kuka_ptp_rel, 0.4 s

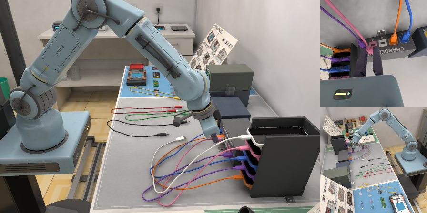R joints 16 37 1 97 8 26 -34, 657 -140 80, 42 0 -91, 0 100 0, 14. Torso joints 489. Base. Camera 461 -761 532, 4 87 -48, 100 -4 0

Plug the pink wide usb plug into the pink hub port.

PTP_REL {A1 0.12, A2 2.26, A3 0.46, A4 -0.43, A5 0.71, A6 -2.19, A7 0.31}
GRIP(0.0)
